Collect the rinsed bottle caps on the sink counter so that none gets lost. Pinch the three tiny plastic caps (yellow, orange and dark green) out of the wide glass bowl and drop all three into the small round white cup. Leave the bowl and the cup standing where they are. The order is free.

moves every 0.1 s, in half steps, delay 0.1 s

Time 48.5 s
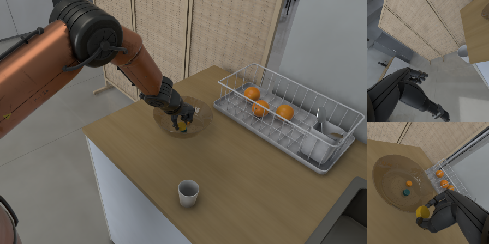C541 R505659427500600500571500570015t513520604i512558605m505537553r492535548e463554366 L368615418499600500499500400081t513510603i518411604m503411605r489410602e331515350

R511498397501512502500
R514500393500512500500
R514500393500512500500
R514502393501512502500e525490419
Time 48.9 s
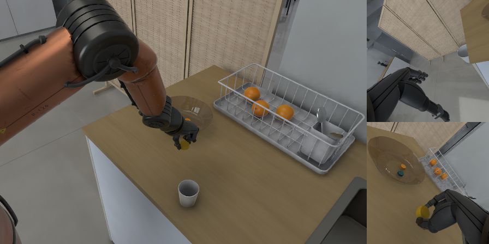C541 R508658404501600500577499564015t513520604i512558605m505538553r492536547e472549348 L368615418499600499499499400081t513510603i518411604m503411605r489410602e332515350

R513506398501512502500e526498412
R512512409498510501500e524510417
R510518425498508501500e522518427
R508522448500506500500e519524445
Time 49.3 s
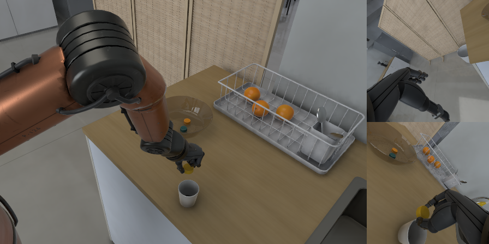C541 R511660383500600500582500557015t513520604i512558605m505538553r492536547e477548330 L368615418499600500499500400081t513510603i518411604m503411605r489410602e332515350

R506520469e518524461
R502514484e510516478
Re503506492
hold
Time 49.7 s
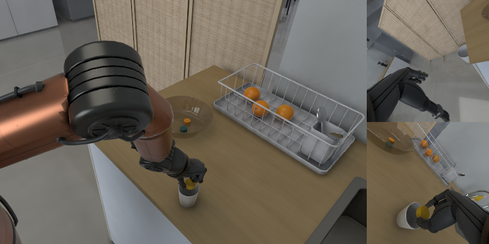C541 R512664375500600500584500555015t513520604i512558605m505538553r492536547e481552321 L368615418499600500499500400081t513510603i518411604m503411605r489410602e332515350

hold
R498506501t500512498i502488497
R497514503t500504499i501495499
R497512503t500499500i500501500
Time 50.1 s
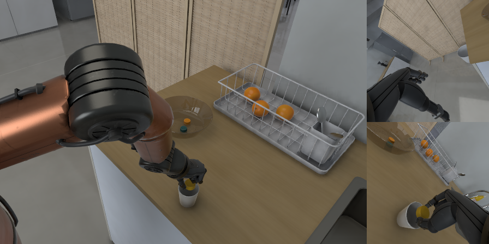C541 R512664375500600500584500555015t513520604i512558605m505538553r492536547e481553321 L368615418499600500499500400081t513510603i518411604m503411605r489410602e331515350

R498508501t501497500i500503500
Rt501497500i500504500
R500500500t500498500
Rm500499502r500499502
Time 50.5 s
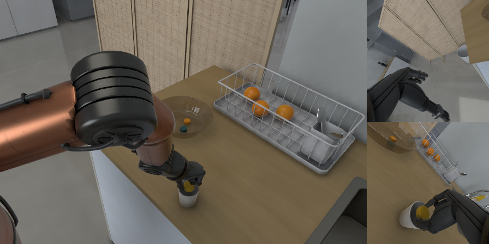C541 R511666375500600500584500555020t513517604i512561605m505538553r492536547e482555321 L368615418499600500499500400081t513510603i518411604m503411605r489410602e331515350

Rt500499500i500501500m500500505r500499504
Rt500498500i500501500m500500506r500500505
R499490507t500497500i500503500m500500505r500499505
R499476518m500500504r500499504
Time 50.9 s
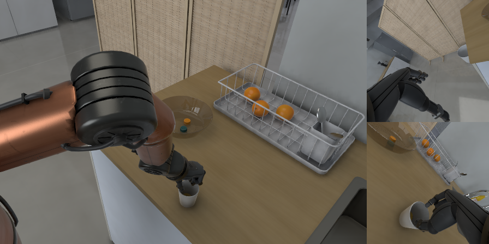C541 R511666375500600500584500555022t513516604i512563605m505537557r492535550e482555321 L368615418499600500499500400081t513510603i518411604m503411605r489410602e331515350

R497470538m500500503r500499503
R498470564r500500502
R495476588m500500502
R494488599r500500501
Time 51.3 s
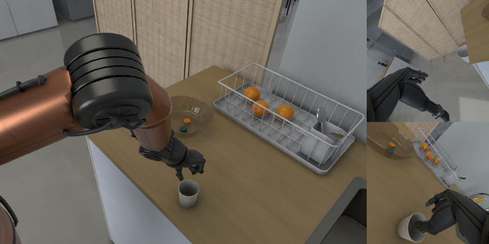C541 R511661383500600500584500555025t513513604i512566605m505537561r492534555e480551327 L368615418499600500499500400081t513510603i518411604m503411605r489410602e331515350

R496496603
R496498603
R496500603
R495500605
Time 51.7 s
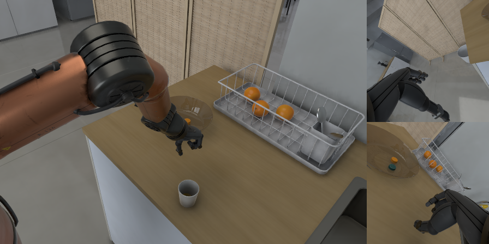C541 R510659405500600500584500555025t513513604i512566605m505537563r492534555e478555342 L368615418499600500499500400081t513510603i518411604m503411605r489410602e332515350

R495500605
R496502605
R495510601
R496520598
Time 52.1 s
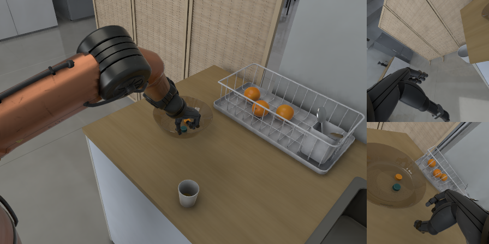C541 R509660428500600500584500555025t513513604i512566605m505537563r492534555e474563357 L368615418499600500499500400081t513510603i518411604m503411605r489410602e331515350

R497528587
R496536570
R497534547
R500526529 L499498498
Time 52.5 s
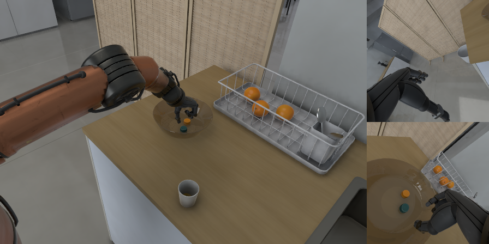C541 R508666447500600500584500555025t513513604i512566605m505537563r492534555e470578370 L368615418499600500499500400081t513510603i518411604m503411605r489410602e332515350

R500516515
hold
hold
hold
